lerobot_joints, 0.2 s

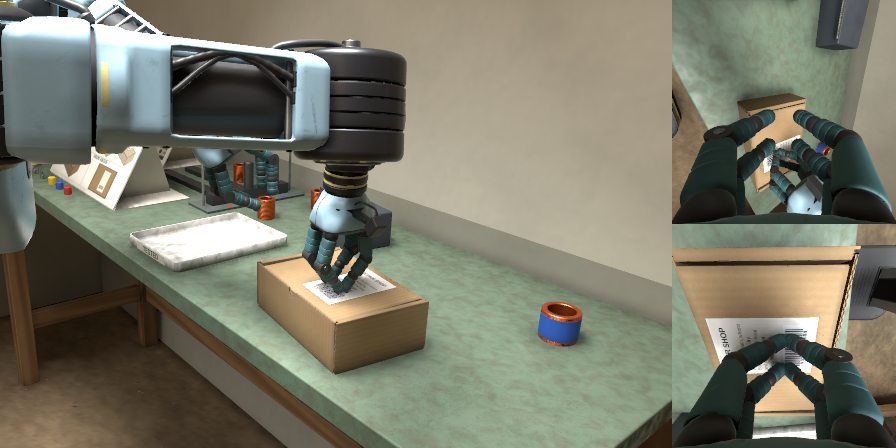R joints 86 9 -101 71 92 -73 -119, 511 14 89, 0 8 -100, -100 0 0, 0, tips 19 -3 130, 19 7 130, -19 6 131, -19 -5 131. L joints 110 54 -118 136 -127 71 91, 456 162 185, 57 0 -82, 82 0 57, 18, tips 19 17 131, 19 -17 131, -19 -17 131, -19 17 131. Torso joints 752. Base. Camera 55 -698 454, 51 80 -32, 85 -52 4
{"right_j1.pos": 86.2, "right_j2.pos": 9.4, "right_j3.pos": -101.5, "right_j4.pos": 71.0, "right_j5.pos": 92.3, "right_j6.pos": -73.1, "right_j7.pos": -118.8, "right_grip.pos": 0, "right_thumb_x.pos": 18.8, "right_thumb_y.pos": -3.1, "right_thumb_z.pos": 130.0, "right_index_x.pos": 18.6, "right_index_y.pos": 7.1, "right_index_z.pos": 130.2, "right_middle_x.pos": -18.6, "right_middle_y.pos": 5.6, "right_middle_z.pos": 131.0, "right_ring_x.pos": -18.6, "right_ring_y.pos": -4.7, "right_ring_z.pos": 131.0, "left_j1.pos": 110.1, "left_j2.pos": 53.8, "left_j3.pos": -117.7, "left_j4.pos": 136.2, "left_j5.pos": -126.7, "left_j6.pos": 70.8, "left_j7.pos": 91.2, "left_grip.pos": 16, "left_thumb_x.pos": 18.8, "left_thumb_y.pos": 17.0, "left_thumb_z.pos": 130.6, "left_index_x.pos": 18.6, "left_index_y.pos": -16.9, "left_index_z.pos": 130.9, "left_middle_x.pos": -18.6, "left_middle_y.pos": -17.4, "left_middle_z.pos": 131.4, "left_ring_x.pos": -18.6, "left_ring_y.pos": 16.6, "left_ring_z.pos": 130.8, "t1.pos": 752.2, "forward.pos": 0.0, "left.pos": 0.0, "turn_left.pos": 0.0}

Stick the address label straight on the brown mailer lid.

{"right_j1.pos": 87.0, "right_j2.pos": 11.8, "right_j3.pos": -101.4, "right_j4.pos": 77.1, "right_j5.pos": 91.8, "right_j6.pos": -73.1, "right_j7.pos": -115.1, "right_grip.pos": 0, "right_thumb_x.pos": 18.7, "right_thumb_y.pos": 11.0, "right_thumb_z.pos": 122.7, "right_index_x.pos": 18.6, "right_index_y.pos": -13.9, "right_index_z.pos": 118.8, "right_middle_x.pos": -18.6, "right_middle_y.pos": -16.7, "right_middle_z.pos": 118.2, "right_ring_x.pos": -18.6, "right_ring_y.pos": 18.2, "right_ring_z.pos": 117.4, "left_j1.pos": 110.2, "left_j2.pos": 53.9, "left_j3.pos": -117.7, "left_j4.pos": 136.3, "left_j5.pos": -126.6, "left_j6.pos": 70.9, "left_j7.pos": 91.3, "left_grip.pos": 16, "left_thumb_x.pos": 18.9, "left_thumb_y.pos": 17.6, "left_thumb_z.pos": 130.6, "left_index_x.pos": 18.6, "left_index_y.pos": -17.2, "left_index_z.pos": 130.8, "left_middle_x.pos": -18.6, "left_middle_y.pos": -17.3, "left_middle_z.pos": 131.4, "left_ring_x.pos": -18.6, "left_ring_y.pos": 17.3, "left_ring_z.pos": 130.4, "t1.pos": 751.8, "forward.pos": 0.0, "left.pos": 0.0, "turn_left.pos": 0.0}
